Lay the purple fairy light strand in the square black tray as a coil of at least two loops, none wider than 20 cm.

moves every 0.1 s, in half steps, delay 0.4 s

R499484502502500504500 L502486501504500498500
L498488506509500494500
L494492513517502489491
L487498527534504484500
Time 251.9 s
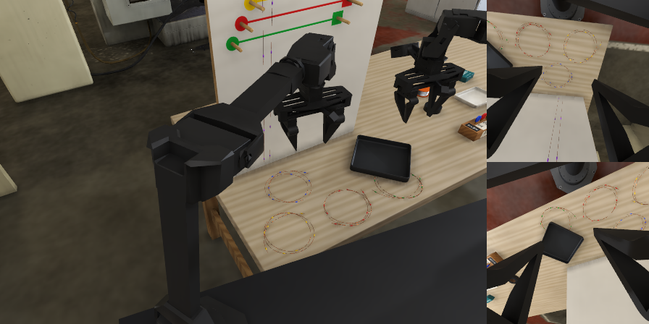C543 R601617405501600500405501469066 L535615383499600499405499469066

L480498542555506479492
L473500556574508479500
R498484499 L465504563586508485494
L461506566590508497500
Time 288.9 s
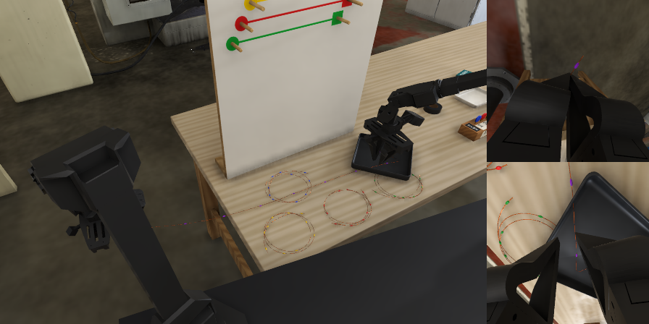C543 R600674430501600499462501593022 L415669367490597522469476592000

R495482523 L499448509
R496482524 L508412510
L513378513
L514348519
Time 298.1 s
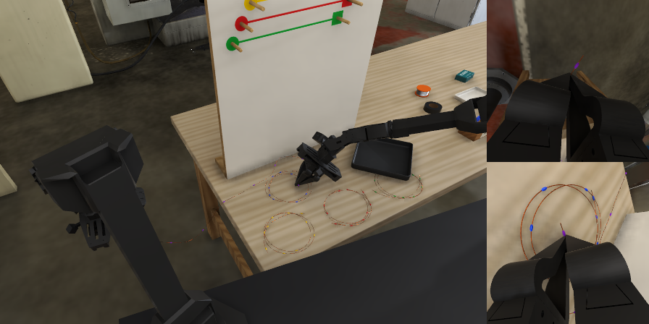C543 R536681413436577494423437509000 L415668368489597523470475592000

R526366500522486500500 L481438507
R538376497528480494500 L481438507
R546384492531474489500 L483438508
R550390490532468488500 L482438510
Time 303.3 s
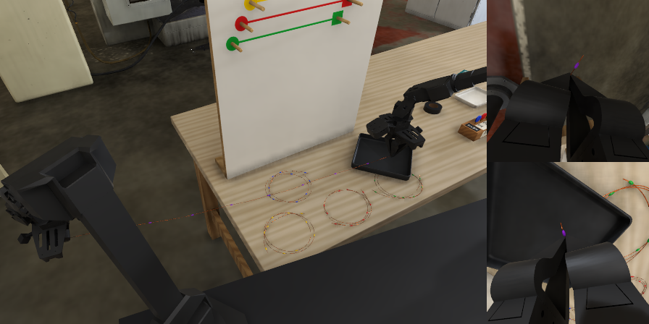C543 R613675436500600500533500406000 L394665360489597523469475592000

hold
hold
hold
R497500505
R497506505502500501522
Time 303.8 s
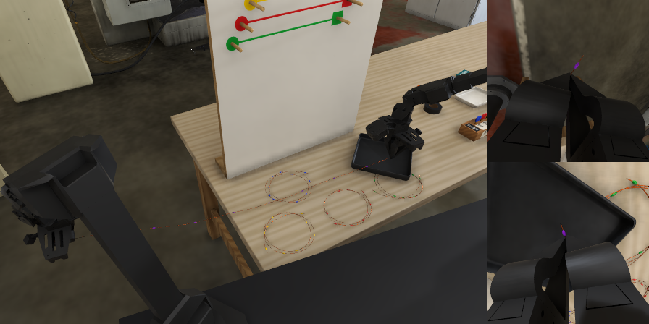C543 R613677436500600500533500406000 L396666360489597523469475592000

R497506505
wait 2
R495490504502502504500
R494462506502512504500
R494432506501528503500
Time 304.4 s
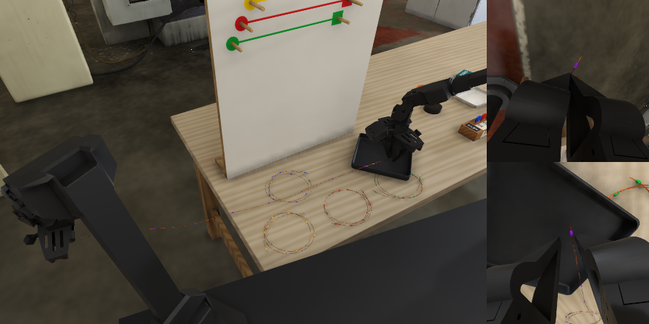C543 R613678436501600500533499406022 L396666360489597523469475592000

R492416509502558504500
R483410515506586506500
R478428519507612507500
R475446517506628506500
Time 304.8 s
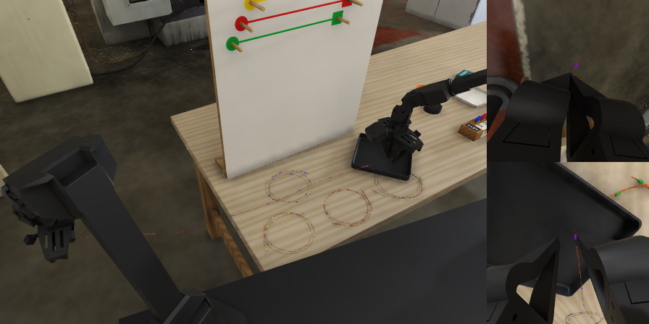C543 R613679436501600500532499405022 L396666360489597523469475592000

R468458515506636506500
R463468512506638506500
R457480503504640505500
R454494494502640504500
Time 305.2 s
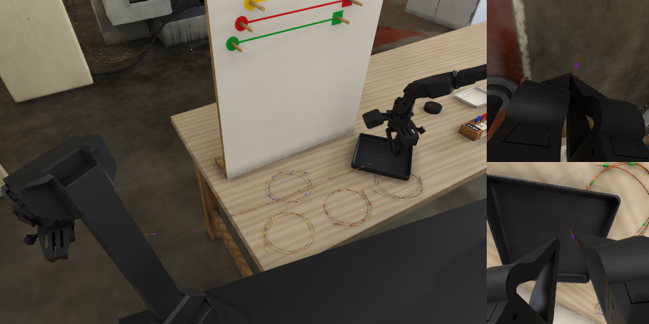C543 R613671436502600498489499401022 L396666360489597523469475592000

R452502485502642504500
R452504482503642502500
R459506482503642502500
R467506485502640504500
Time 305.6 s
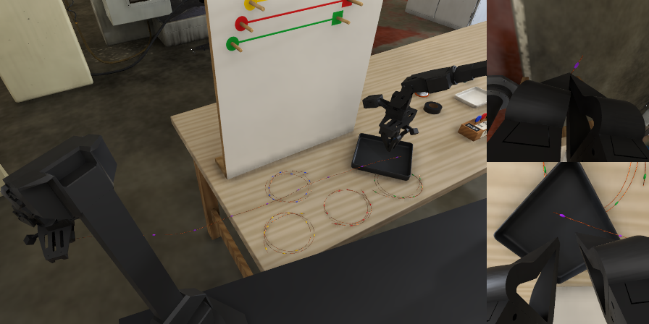C543 R609668437501600500420500440022 L396666360489597523469475592000

R477508487502634504500
R481506492502626504500
R488508492502610504500
R493506493501592503500
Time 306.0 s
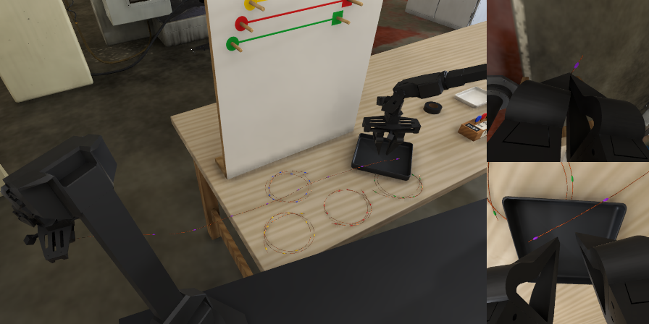C543 R604670435501600500402501521022 L396666360489597523469475592000

R494504494501560503500
hold
hold
hold
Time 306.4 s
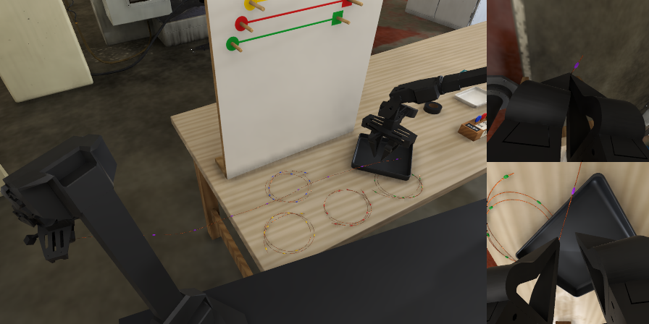C543 R601673433501600500443500582022 L396666360489597523469475592000

R499500497502508501500
R503508495502514501500
R503520495502514501500
R501528498501508503491
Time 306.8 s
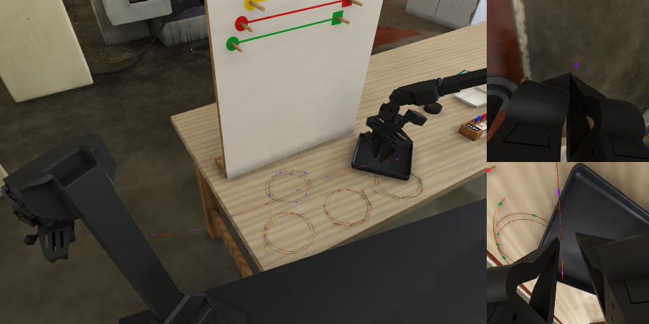C543 R601674432500600500466500594022 L396666360489597523469475592000

R497524501
hold
hold
R496496502502500501487
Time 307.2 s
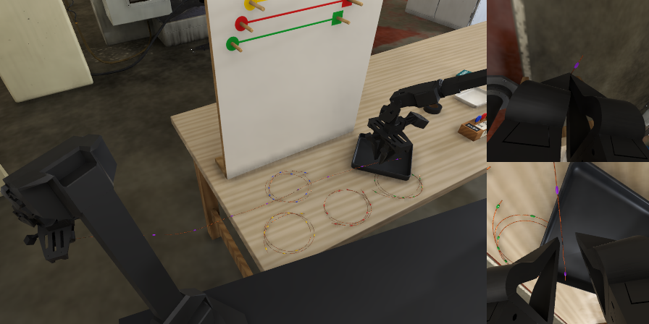C543 R602676432500600500472500596022 L396666360489597523469475592000

hold
R496490502502498501500 L495492504
R499470502502490501500 L482482505
R503448499502474501500 L471472505
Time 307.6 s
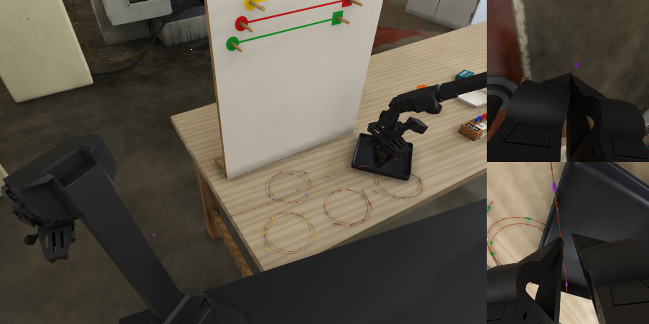C543 R602679431500600500473500596013 L396666360489597523469475592000

R512442501502436504500 L476470508
R521442504503400507500 L493476510
R535456509503372507500 L519484515
R544472517503364507500 L538484523
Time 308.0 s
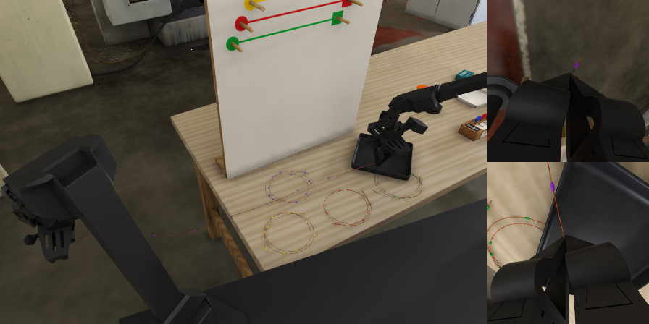C543 R603680431501600500472501596000 L396666360489597523469475592000

R547478526503362507500 L554484526
R546478535503362507500 L559482530
R543478543503362507500 L558480529
R542480549503362507500 L555480529
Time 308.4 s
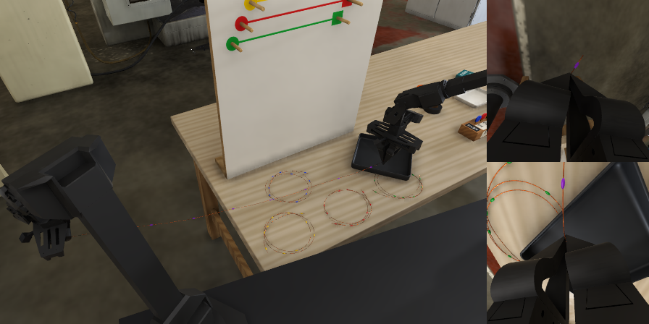C543 R607676430502600499429503571000 L395665361490597522468476592000

R535480552503362507500 L550480526
R528480552503364507500 L542482523
R518480545503384507500 L531482518
R510484540503408507500 L517484514
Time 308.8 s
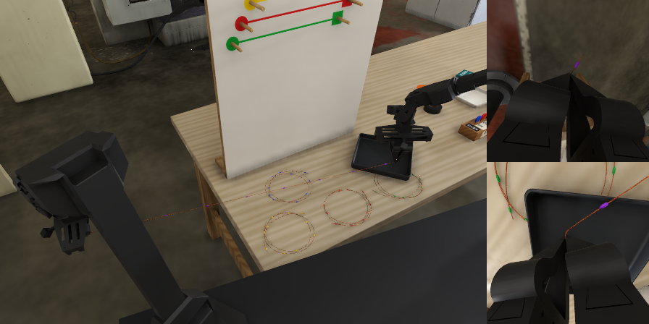C543 R615677433502600498400502495000 L405666364491597522468476592000

R502490533506446506500 L509486511
R500498526506478506500 L505490511
R500506522505510503500 L505492511
R502510516503528502522 L508492510
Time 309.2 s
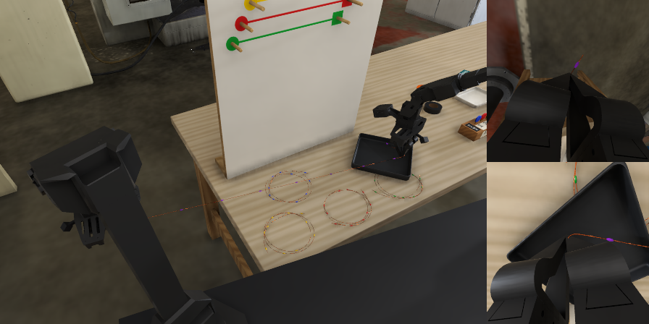C543 R621677439502600498434500425000 L414666368491597522469476592000

R501506513502528501500 L506492509
R499500509
hold
R496488507503504502500
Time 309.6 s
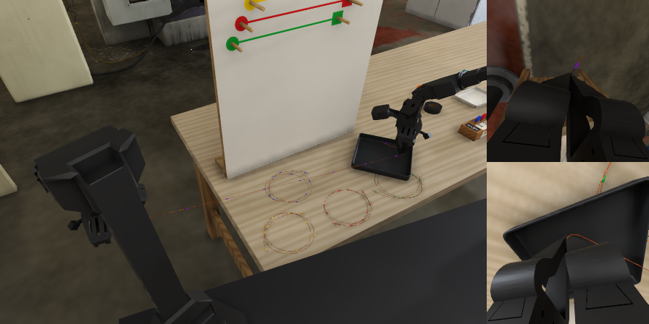C543 R622678442500600500452500412000 L416667369490597522469476592000

R492458509503516502500
R488428511503534502500
R482414512502562504500
R472414513506588506500
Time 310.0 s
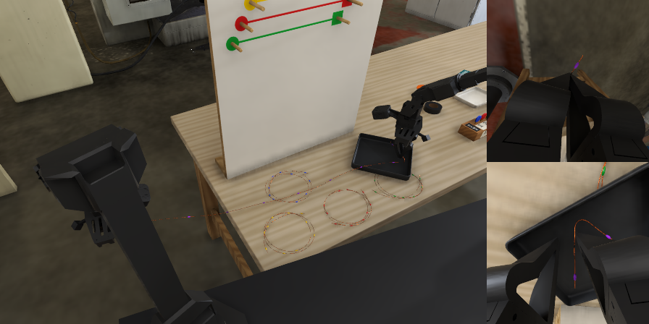C543 R622679442501600499442500419022 L417667369490597522469476592000

R459434504507612507500
R443454491507626504500
R426464478507632504500
R417476467507634504500
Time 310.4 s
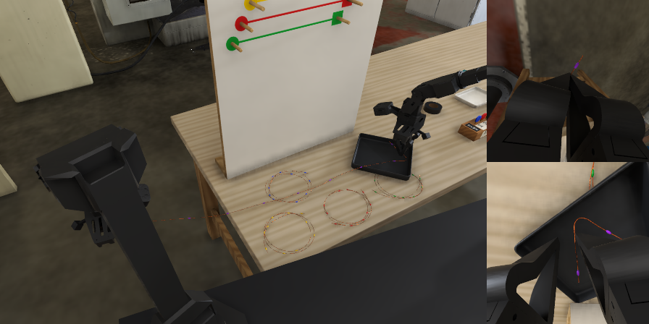C543 R623675442503600498429500430022 L417667369490597522469476592000

R420494462505634503500
R427506461502634504500
R438510466502628504500
R450512474502620504500
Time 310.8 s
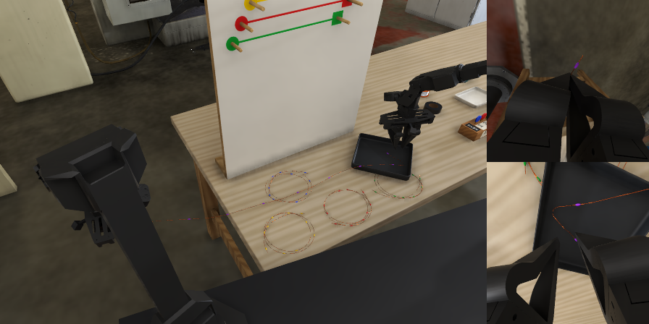C543 R617669441501600499400501494022 L417667369490597522469476592000

R461510484502596504500
R472506491502570504500
R479500498502540504500
hold
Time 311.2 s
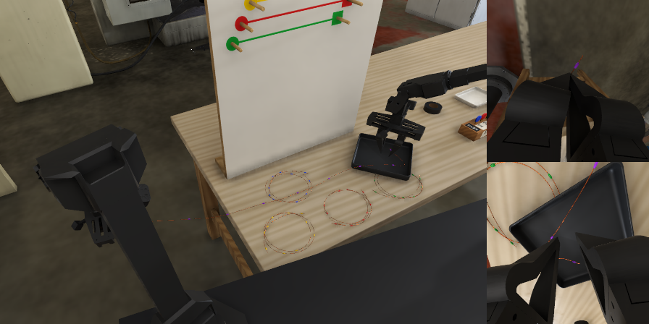C543 R606671434501600500426501567022 L417667369490597522469476592000

hold
hold
hold
R488488504
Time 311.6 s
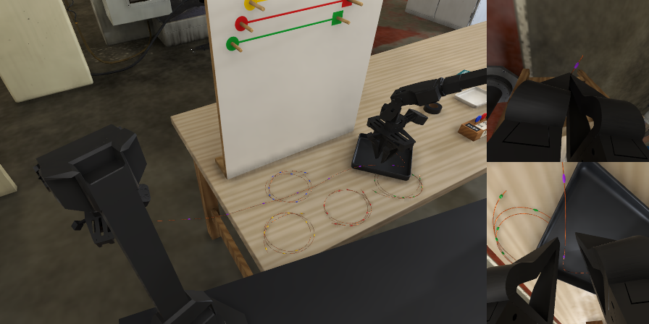C543 R603674432501600499465501594022 L417667369490597522469476592000

hold
hold
R489492502502506504500
R492496502502514504500
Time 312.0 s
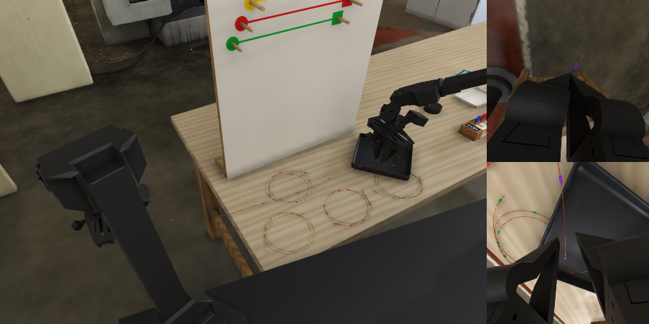C543 R603674432501600499467501594022 L417667369490597522469476592000

R493508503502516504500
R493524503502510504491
R495528504
R496518502502502501487
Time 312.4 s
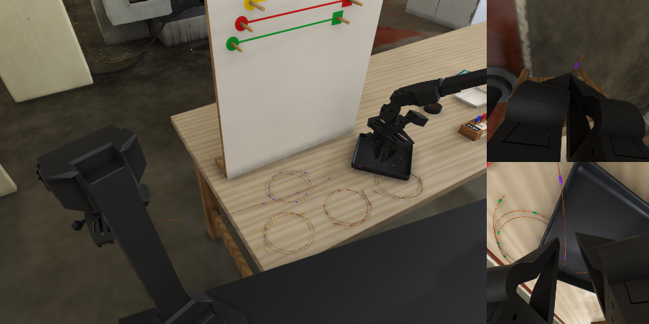C543 R602674432501600499467501595022 L417667369490597522469476592000

hold
hold
R499480502501492503500 L494478506
R503456499501482503500 L491466503
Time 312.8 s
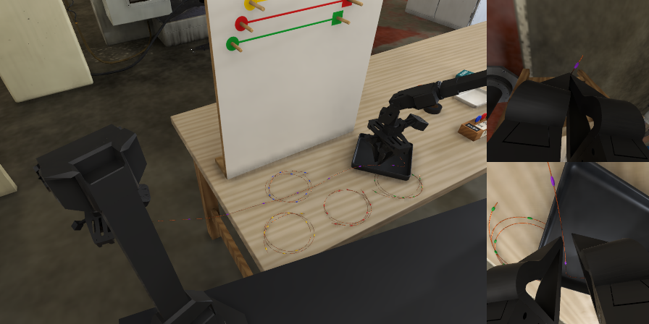C543 R602678432500600500474500596013 L417667369490597522469476592000

R516446498501450503500 L495462504
R523444501502412504500 L501462510
R534454506503378507500 L513470520
R544466513503362507500 L530478527
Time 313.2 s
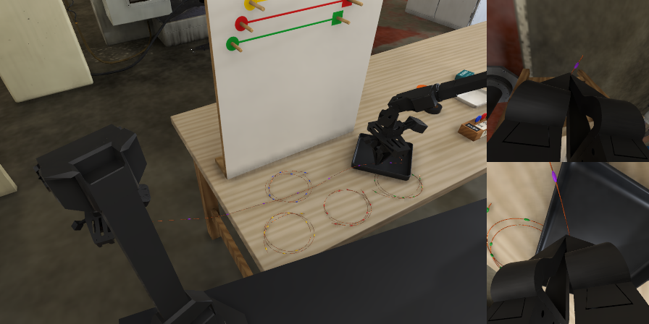C543 R602679432501600500474500597000 L417667369490597522469476592000

R549474523503358507500 L548484532
R547476534503358507500 L557486533
R545478541503358507500 L560486532
R543478548503356507500 L558486531
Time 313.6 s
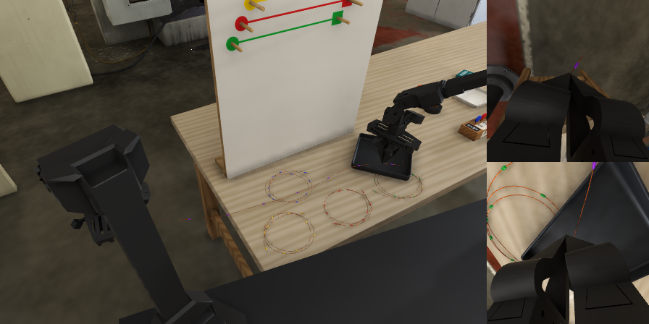C543 R606676430502600499435503576000 L418665369490597522468476592000

R536478550503356507500 L556486527
R529480550504356508500 L551486524
R518480545504370508500 L543486521
R510482540504392508500 L531486518
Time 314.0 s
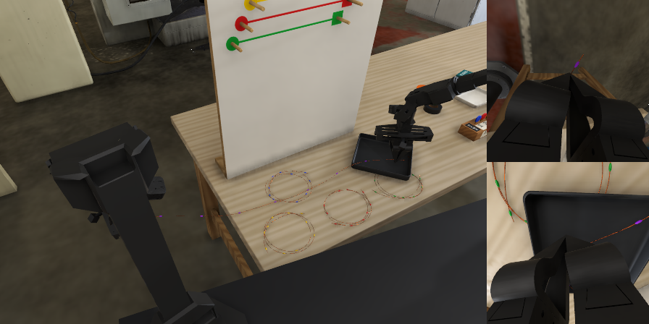C543 R615676433502600498400502501000 L427666373490597522468476592000

R502488530504428505500 L523488515
R495496523504462505500 L518492512
R491502518504496505500 L517494514
R493508514502522504522 L516496513
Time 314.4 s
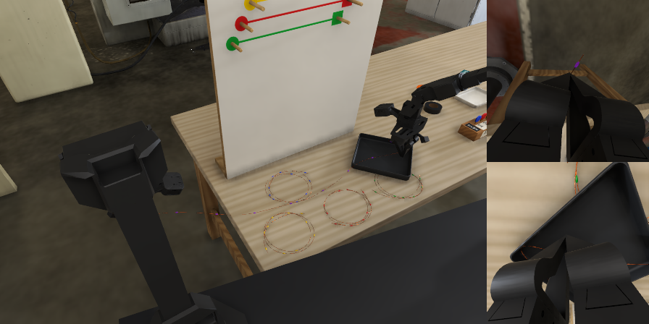C543 R622677439502600498433500426000 L436666376490597521468476592000

R494504513502530504500 L512496510
R494498513502524504500
hold
hold
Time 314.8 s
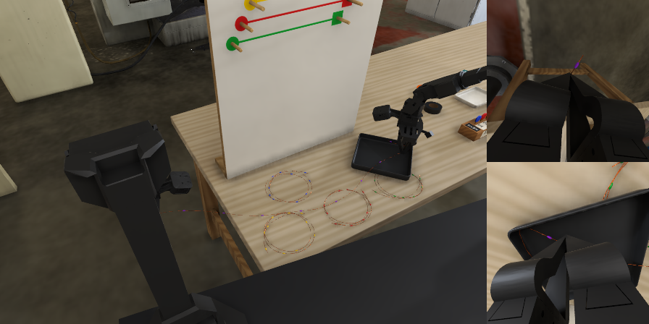C543 R623678442501600499459500409000 L440667377489597522469476592000

R491468513503512502500
R487434516503526502500
R486416514505554503500
R478410515507580504500
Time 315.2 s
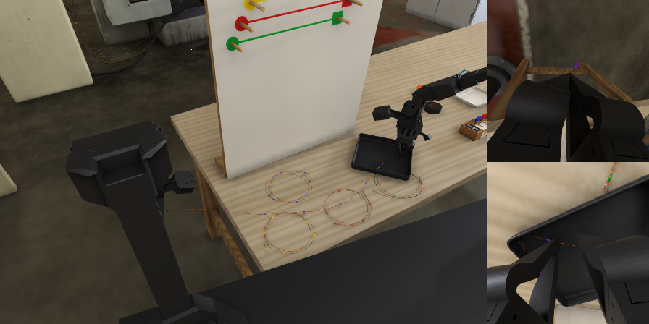C543 R623679442501600499448499415022 L442667378489597523469475592000

R467424507508606506500
R452446497507624504500
R433462482507634504500
R419472470507638504500
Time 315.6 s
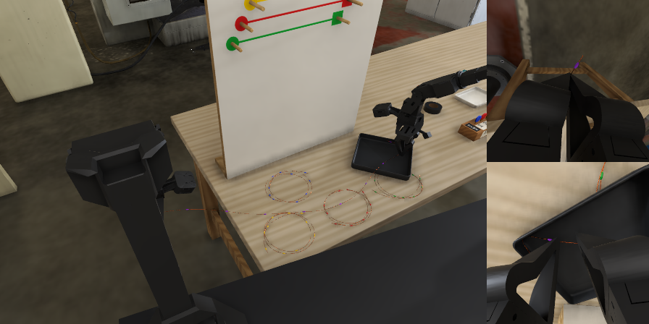C543 R623676442503600497437500423022 L442667378489597523469475592000

R417490462505640503500
R419506459503640502500
R429512463502634504500
R441514470502628504500
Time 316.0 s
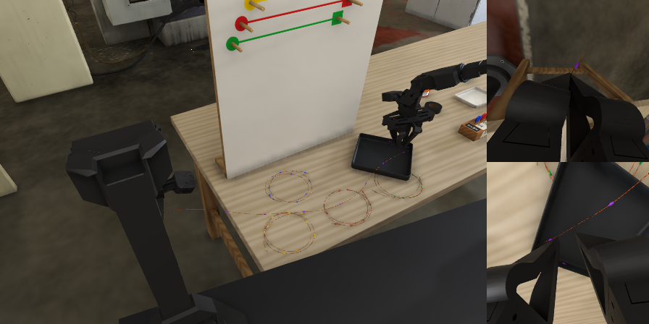C543 R619669442502600499402501481022 L442667378489597523469475592000

R456512480502608504500
R469510489502584504500
R479504496502552504500
R484496502502526504500
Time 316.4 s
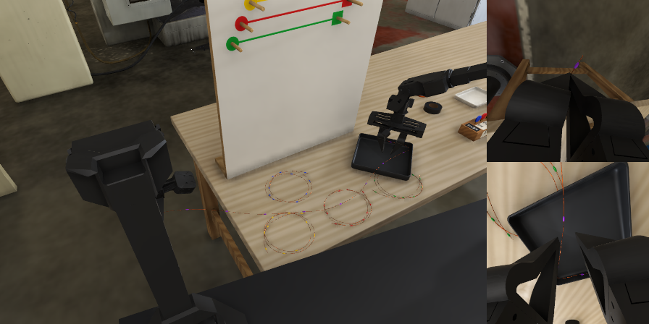C543 R607671435501600499420501560022 L442667378489597523469475592000

hold
hold
hold
L495494504
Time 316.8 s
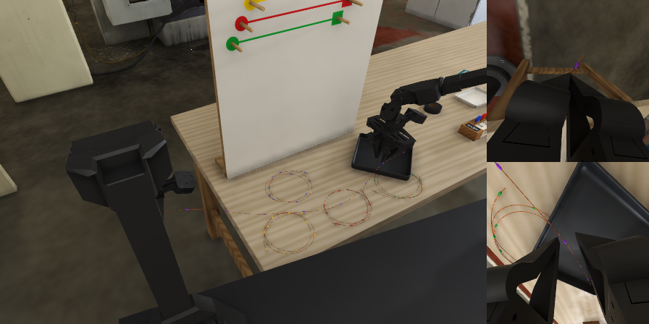C543 R603674432501600499463501593022 L442667378489597523469475592000

L488496499
L474496495
L460496488
L447496482
L438494478
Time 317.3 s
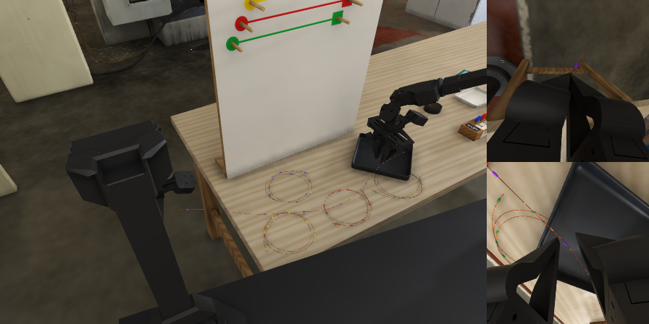C543 R603674432501600499466501594022 L442667378489597523469475592000

L433494478
L431494478
L433494482
L438494485
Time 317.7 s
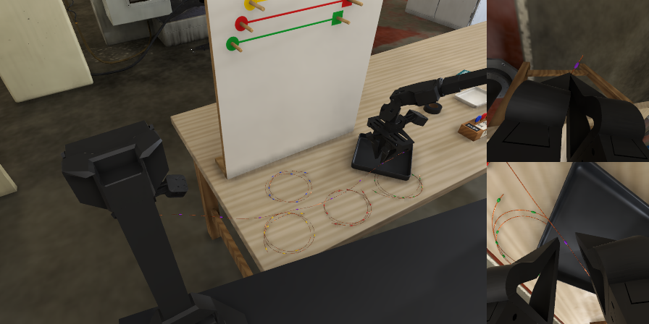C543 R603674432501600499466501594022 L436667375489597523470475592000

L446492488
L455492492
L466490497
L474490502
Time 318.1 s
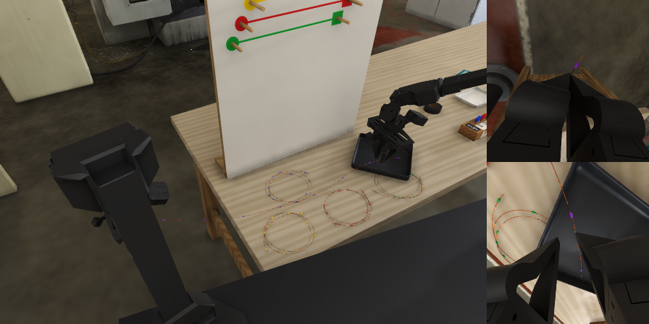C543 R603674432501600499466501594022 L426668371489597522470475592000

hold
hold
hold
hold
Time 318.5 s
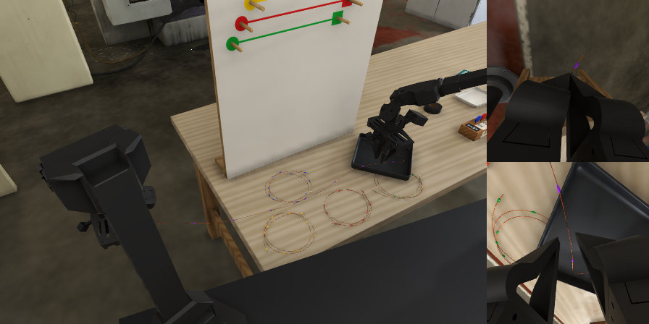C543 R603674432501600499466501594022 L420668368489597523470475592000

R489502505
R488514507
R488526507
R489528505502500504491
R489518505
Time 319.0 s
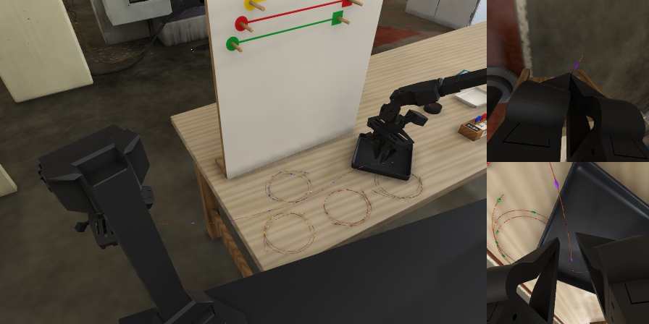C543 R603674432501600499466501594022 L419668368489597523469475592000

hold
R493498503
R493494503502500504487
hold
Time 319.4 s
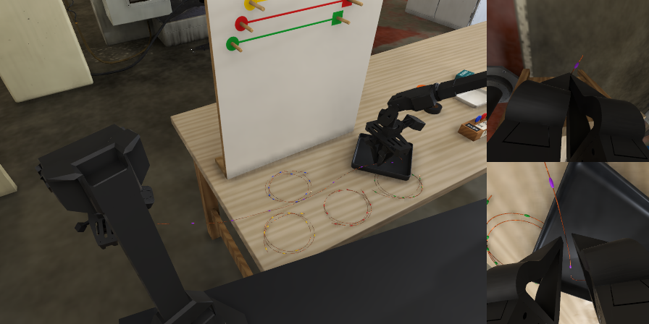C543 R602679432501600499466501594013 L419668368489597523469475592000

R496490502502498501500 L491490506
R498468499502490501500 L486480510
R505448496502474501500 L481470514
R515442495502436504500 L488470518
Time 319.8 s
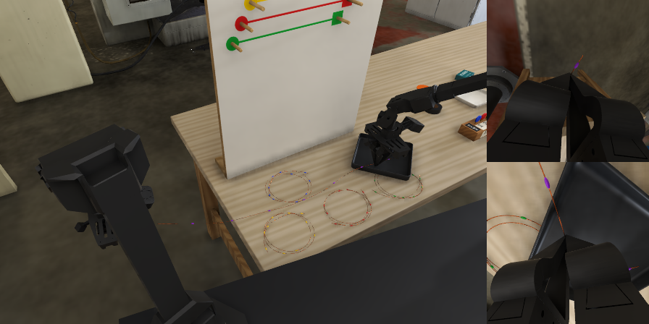C543 R602681433500600500466500594000 L419668368489597523469475592000

R523444498503400507500 L501474520
R536458504503374507500 L522480522
R544472513503368507500 L539482528
R551476524503366507500 L554484531
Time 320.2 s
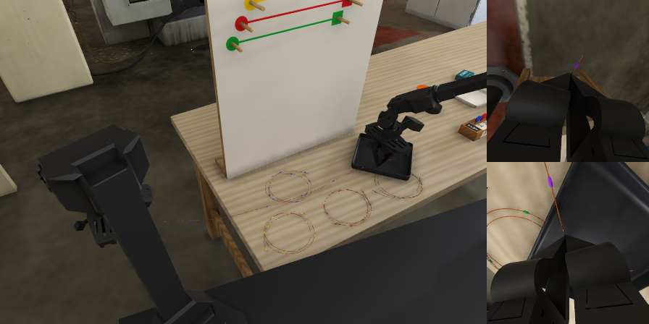C543 R603680432502600499459502591000 L419666369490597522469476592000

R552476534503364507500 L561486531
R549476542503364507500 L559486530
R546478550503364507500 L556484527
R539480554503364507500 L550484526
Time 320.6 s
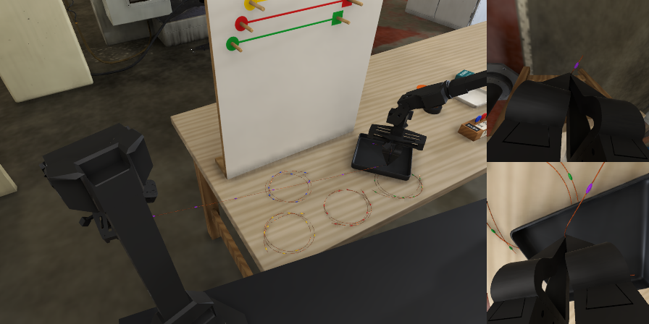C543 R610677431502600499409503540000 L423666371490597522468476592000

R528482552503366507500 L546484525
R519482548503386507500 L532486521
R510486543504412505500 L521488516
R504490534506448506500 L512490510
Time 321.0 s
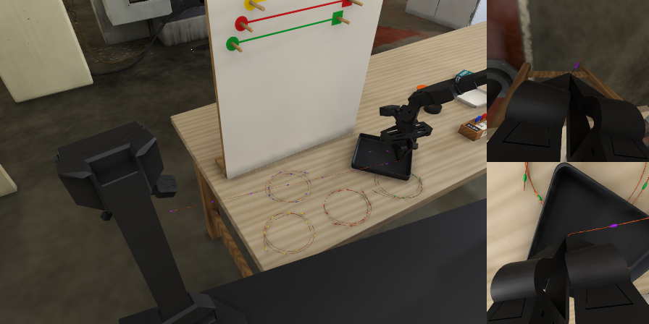C543 R619678435502600498408501461000 L433667375490597521468476592000

R500498526504478505500 L509492508
R500504522505508503500 L511494509
R501508517503526502522 L512494510
R497502515503528502500
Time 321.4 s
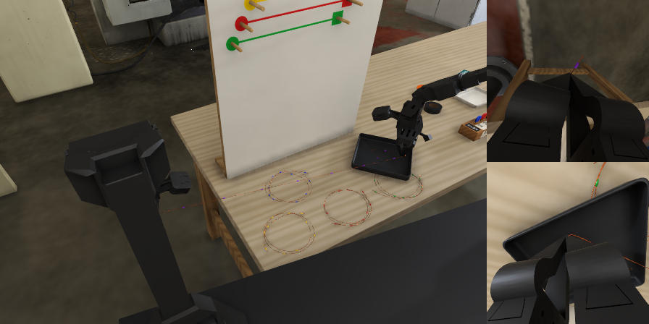C543 R622678440501600499451499413000 L440667377490597522469476592000

R497498512
hold
R492486512502504504500
R490454515502516504500
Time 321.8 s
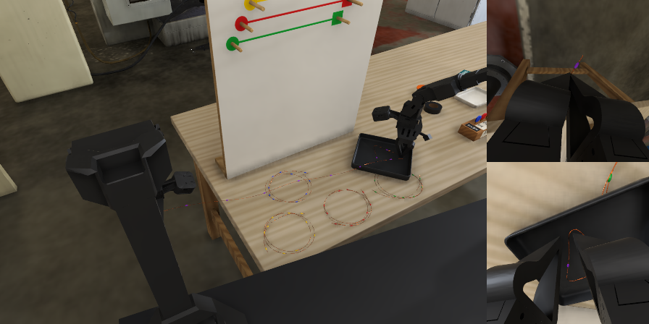C543 R623679442501600499449500414022 L442667378489597522469475592000

R485420516502534504500
R481408514503564502500
R472410513507592504500
R460434502508616506500
